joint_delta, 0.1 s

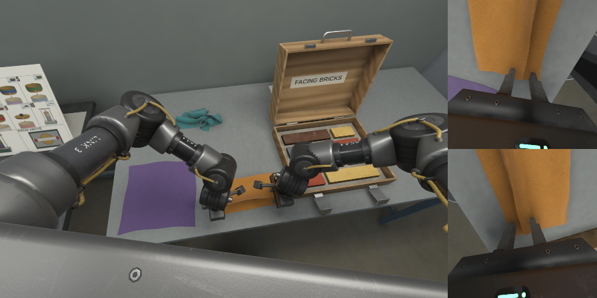R joints 68 19 -121 98 -49 -33 58, 420 -145 19, 15 5 -99, 95 27 15, 30. L joints 66 1 -124 98 -64 -36 115, 351 67 19, 14 5 -99, -95 -27 -15, 30. Torso joints 936. Base. Head 7 57. Camera 120 9 778, 54 6 -84, 12 -99 0

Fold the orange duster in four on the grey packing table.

R502492504485478535507500 L500515510498519528470500 E501500
